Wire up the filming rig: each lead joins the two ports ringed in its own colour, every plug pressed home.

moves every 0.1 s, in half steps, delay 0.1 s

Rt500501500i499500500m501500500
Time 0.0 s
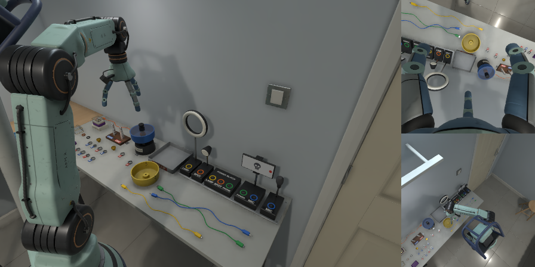C533 R424587444500600500433500574142t500418647i571541647m429541647e416532358

Rt500512500i490494500m510494500
R500498500
R500496500t500510499i491495499m509495499
Rt500507499i491495499m509495499
Rt500506500i490495500m510495500
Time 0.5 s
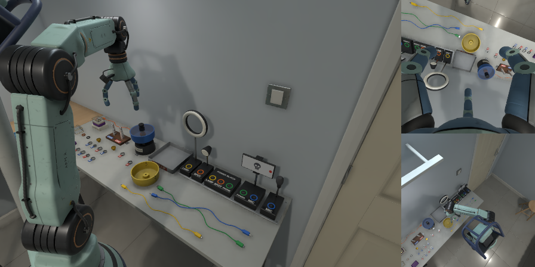C533 R424586444500600500433500574123t500430647i560535647m440535647e416532358

Rt500505500i490494500m510494500
Rt500506500i489494500m511494500
Rt500507500i490494500m510494500 B499499502
Rt500508500i490494500m510494500 B495495512
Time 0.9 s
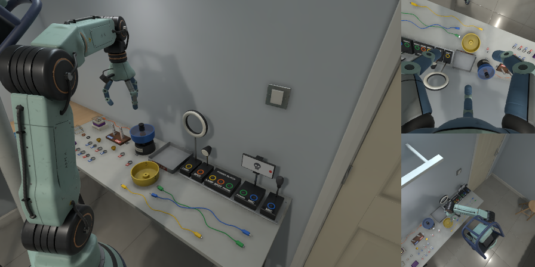C533 R424586444500600499433500574096t500439646i547527647m453527647e416532358

Rt500509500i490494500m510494500 B488488529
Rt500509500i490494500m510494500 B481480546
Rt500509500i490494500m510494500 B477476555
Rt500511500i490494500m510494500 B476476556
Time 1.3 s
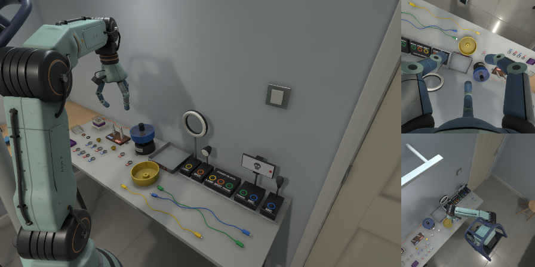C533 R413587437500600499426501567071t500450647i535520647m465520647e413532348

Rt500512500i490494500m511494500 B480480546
Rt500512500i489494500m511494500 B487487531
Rt500512500i495497500m505497500 B495495513
Rt500512500i495497500m505497500
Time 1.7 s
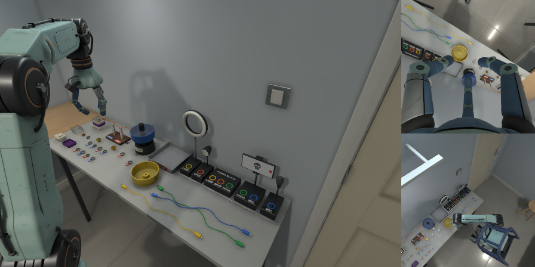C533 R402586425500600500418500558046t500463647i524514647m476514647e412532340

Rt500509500i499499500m501499500
Rt500512495i482489491m518489491
Rt500504500i499499500m501499500
Rt500512496i486492493m514492493
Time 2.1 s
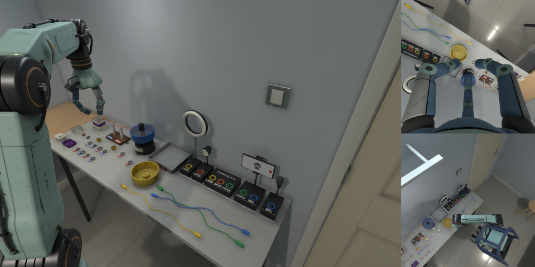C533 R401586426500600499418501558026t500476646i517510645m483510645e412532340

Rt500521490i478487484m522487484
Rt500497502i507504503m493504503
hold
hold
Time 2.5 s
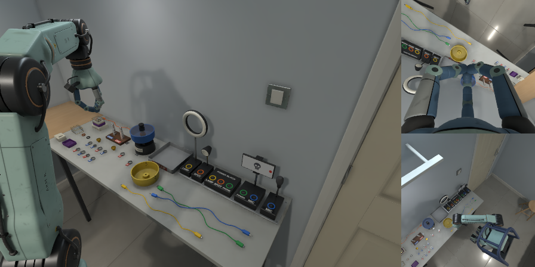C533 R401586426500600500418500558007t500486643i510504642m491504642e412532340

R500502500
R500512500e500510500
R500526500e502528500
R498538498e502546502
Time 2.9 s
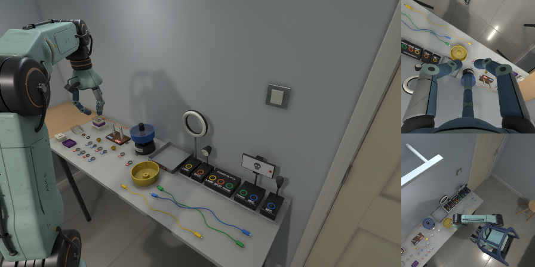C533 R401588426500600499418500557028t500478647i519511647m481511647e412533340

R496546496500500500500e502552500
R498550498e502550500
R502544502e502546500
R502540504e502544502
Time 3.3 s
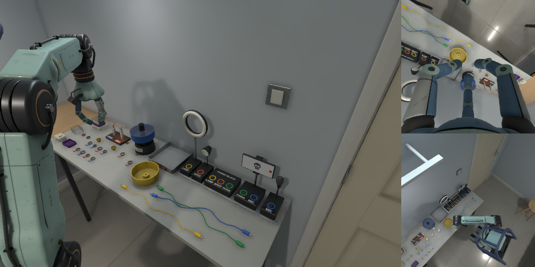C533 R401598425500600499418501557029t500478647i520511647m481511647e412543340

R502540502e502544500
R500538500e502542500
R500538500e502540500
R502538500e502538500
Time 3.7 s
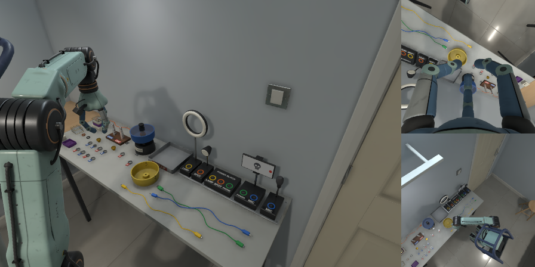C533 R401607425500600499418500557029t500478647i520511647m481511647e412553340

R502536500e502538498
R500530500e502538500
R500518500e502530500
hold
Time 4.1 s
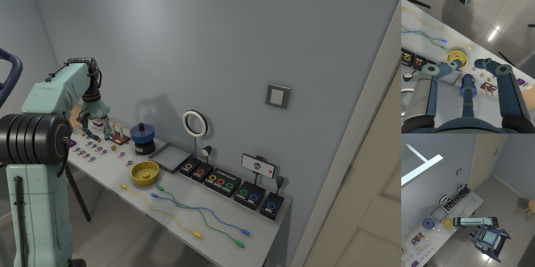C533 R401615425500600499418501557029t500478647i520511647m481511647e413562340

R500500500
hold
hold
hold
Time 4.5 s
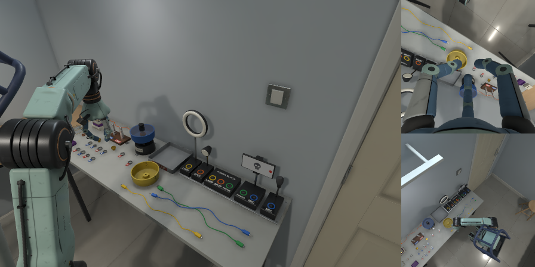C533 R401615425500600499418501557029t500478647i520511647m481511647e413563340

R502480500
R510466499500502500500
R533490496496516504500
R553526494491532507500
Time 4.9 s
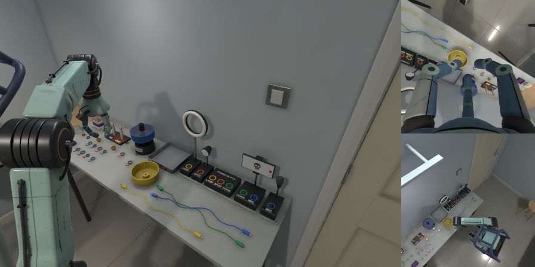C533 R403611425500600499419500559029t500478647i520511647m481511647e413563340

R557548496489544511500
R551556498486552515500
R545556497486558517500
R541552497486558515500
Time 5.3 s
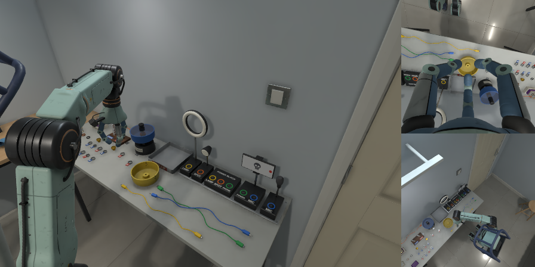C533 R414621424489599492445501583029t500478647i520511647m481511647e415563342

R539548494486558515500
R535546496488556515500
R535546496486556517500
R535542496484556516500
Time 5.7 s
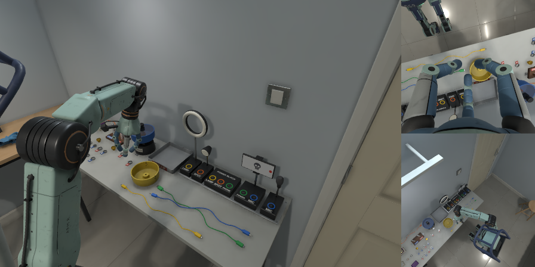C533 R423633423471595490490507599029t500478647i520511647m481511647e420565345

R534540498484556516500
R533540496484556516500
R531540495484556516500
R531540495484556516500
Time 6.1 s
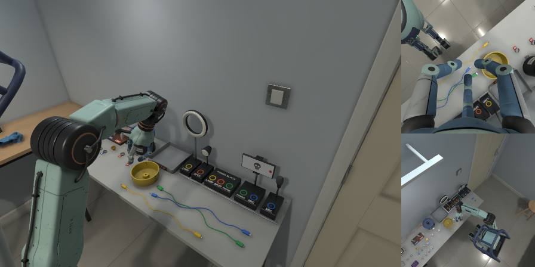C533 R429641422455589495531521593029t500478647i520511647m481511647e424567347

R531540495482554516500
R531540495482554518500
R531540495480554518500
R531538495480552518500
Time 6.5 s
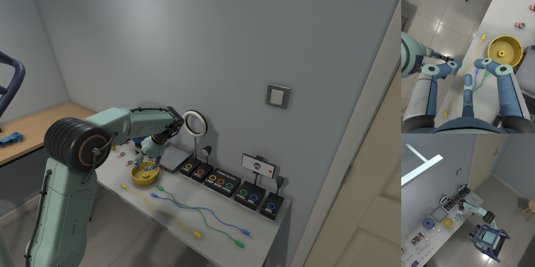C533 R435649421445583503558537573029t500478647i520511647m481511647e428568348

R531540495480552520500
R531540494480552520500
R531542495477552522500
R533544496477552522500
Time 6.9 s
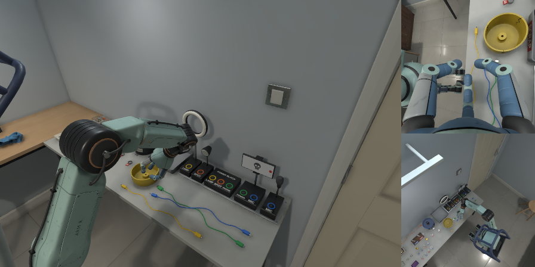C533 R442657421436575514574556538029t500478647i520511647m481511647e434571350

R535546494477552522500
R535548492477550524500
R537554494475548525500
R539558496475546523500
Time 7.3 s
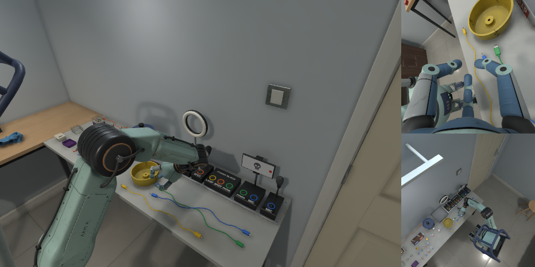C533 R450669420430566528567574493029t500478647i520511647m481511647e443577353

R535564496480536520500
R527566497486526515500
R514554502
R502540504498504500500
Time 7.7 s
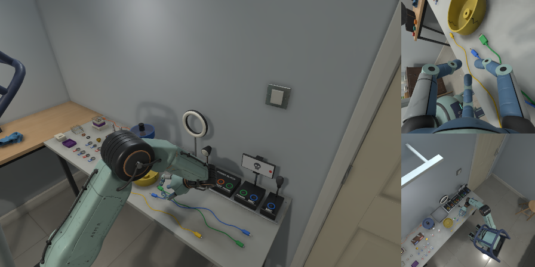C533 R456681419429561535555579472029t500478647i520511647m481511647e450582356

R496520504
hold
R500500500
hold
R498500502
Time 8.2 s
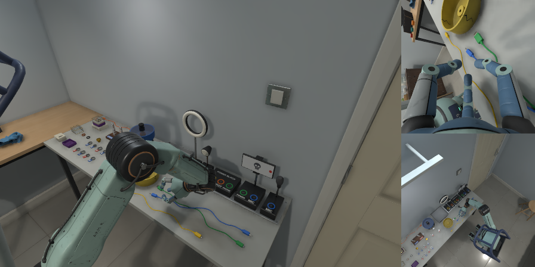C533 R455685420430562536555579472029t500478647i520511647m481511647e452585357

R483504508
R466508516
R453514525500498500500
R446524528
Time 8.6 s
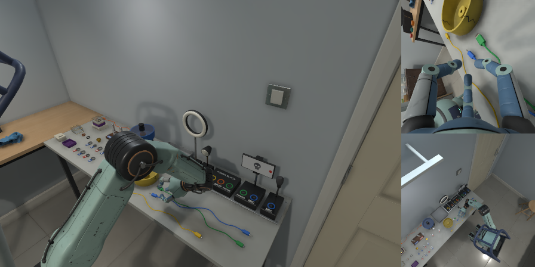C533 R452686422430562536555579472029t500478647i520511647m481511647e451584358

R455538523
R468550516500498500500
R483546508
R492536503
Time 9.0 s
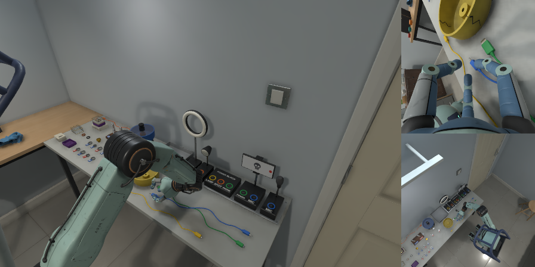C533 R442693427429562534555579473029t500478647i520511647m481511647e449588364

R498518502
R500506500i500501500
Rm500503501
Ri500504501m500504501
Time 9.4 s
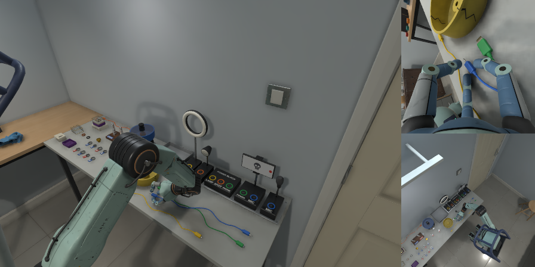C533 R441698427429562534556579473027t500478647i519509646m481508646e450590366

R500504500
R500510502i500505501m499505501
R502514502t500505500i496501501m504501501
R500516502i496501501
R498518502t500505500i496502501m505503501
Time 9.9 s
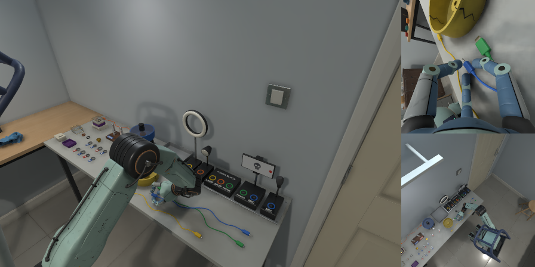C533 R442699427429562534556579473022t500480647i518505645m481505646e451591366

Rt500505500i495503501m505503501
R498514500t500505500i496504502m505505502
Rt500505500i496505502m505505502
Ri498507502m505505502
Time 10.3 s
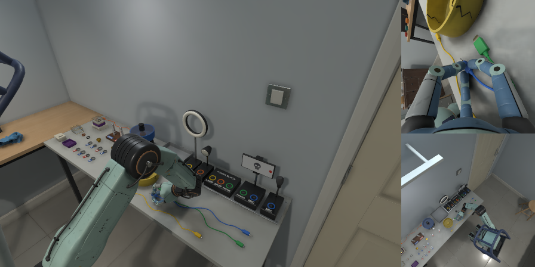C533 R442700427429562535555579473011t500486647i514499645m486499645e451591367

Rt500506497i493504498m507504498
R496510502t500512493i485500493m514500493
Rt500516490i480497489m520497488
hold
R500506500t500514492
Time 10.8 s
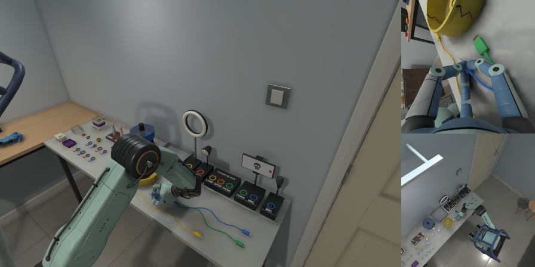C533 R441700427429561535555579473007t500489645i512499644m489499644e451592367

R500504500m518497490
Rt500513493i482496490
R500500500
R500496500
R500490500
R500480500t500510495i481494489m519494489
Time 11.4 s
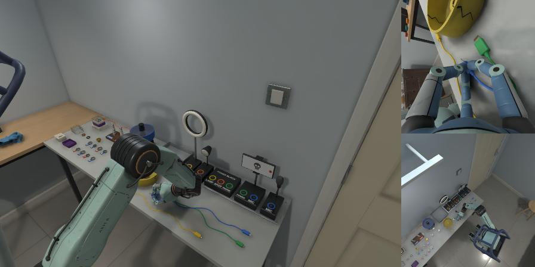C533 R441699427429562534555579473005t500491644i512501644m488500644e451591366

R500472500
R500466500t500507496m520493488
R500468500
R500480500
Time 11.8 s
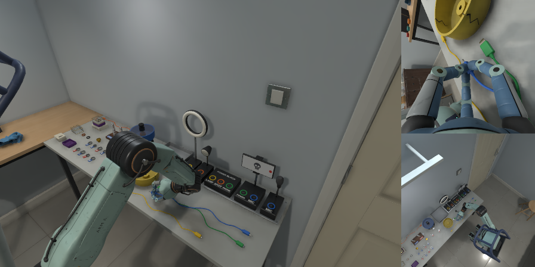C533 R441694427429562534556579473004t500493644i512501644m488501645e449588364

R500492500
Ri480493488m520493487
Rt500507497
R502498500
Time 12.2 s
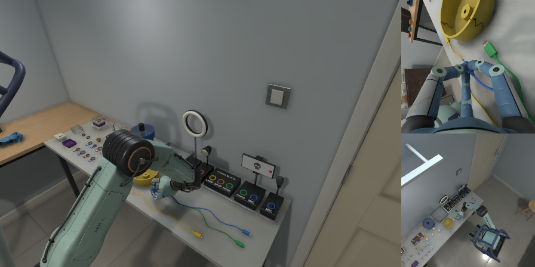C533 R441691427429562534556579473004t500493644i512501644m488501645e448586363

R504478498m521493487
R510458497t500506496
R537446490505500494500
R568446484510500487500
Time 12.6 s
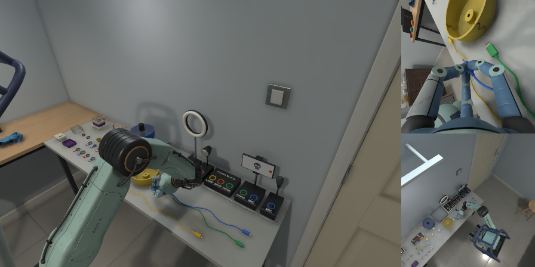C533 R445684426430563535557578474004t500492644i512501644m488501645e447583360

R593460477517500476500t500506497
R606474474522498466500i479494487m521494487
R612482473525492457500
R614486475526486451500
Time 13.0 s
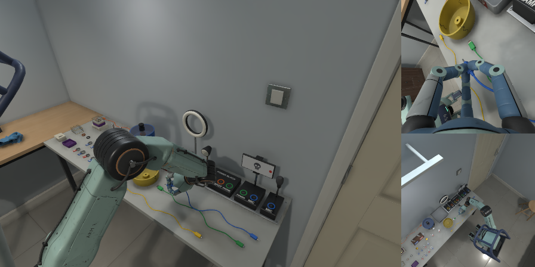C533 R465677422443570543572568484004t500492644i512501644m488501645e448579353

R608488474522480448500
R605488476518476446500
R603486476516474446500t500505498
R601488477514472445500m522494486
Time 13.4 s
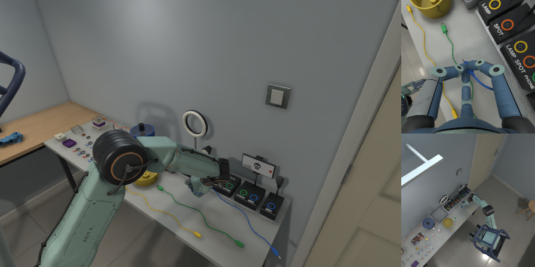C533 R492675416468581549594532510004t500492644i512501644m488501645e449577347

R601488477510470445500
R599488479506470446500
R599488479504468446500
R599490477502468446500
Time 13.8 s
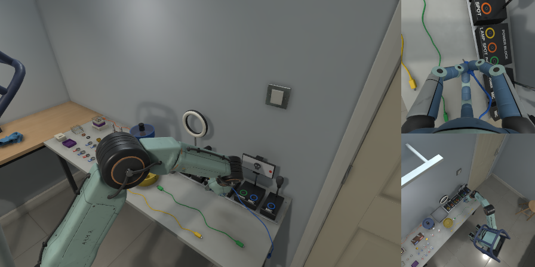C533 R512672411488586549595496531004t500492644i512501644m488501645e451577345

R603490476498468447500
R605488476494468447500
R609488476494470449500
R611490477491472453500i478493486
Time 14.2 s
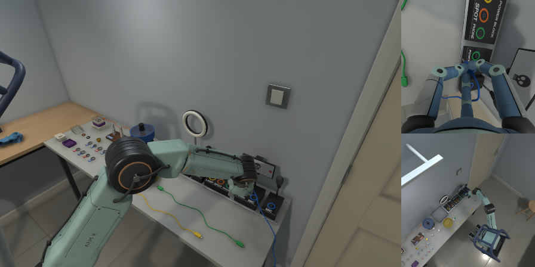C533 R536670406510588547576462553004t500492644i512501644m488501645e456579344

R613494479491476455500t500504498
R610504485492482461500
R595524495493488475500t500511493i481494489m520495489
R576540507495494487500
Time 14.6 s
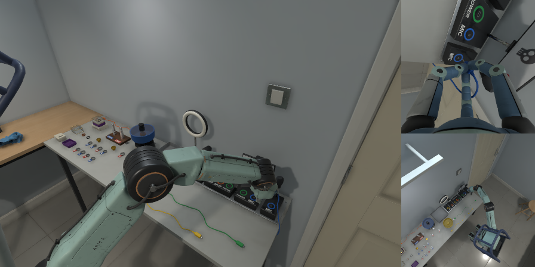C533 R563670401529585545550447568004t500493644i512501644m488501645e467589344

R547544515t500511494
R522536517
R507520513
hold
